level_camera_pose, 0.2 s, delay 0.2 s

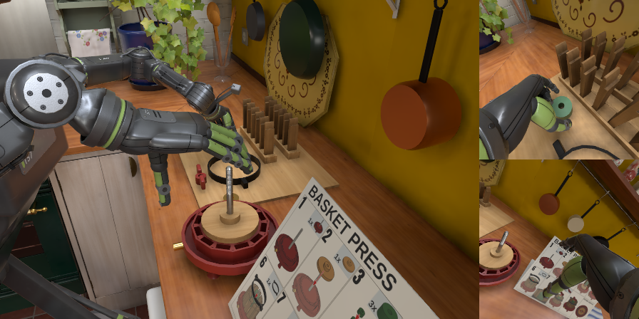R -54 279 420, 30 94 12, 88 -33 34, 96, tips 15 -12 123, 21 106 124, 4 106 125, -13 107 122, -28 104 102. L -22 543 1077, 42 91 1, 3 0 -100, 44, tips 15 -6 124, 15 -87 125, 7 -44 74, -10 -40 66, -21 -39 59. Base. Camera 1502, 0 51 86, 100 1 0
R486570355530594512588467534096t500500500i500500500m500500500r500500500l500500500 L495636519542591501503500400044t500500500i500500500m500500500r500500500l500500500 B500500500

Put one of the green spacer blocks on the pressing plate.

L494640519542591502504500400045t500501500
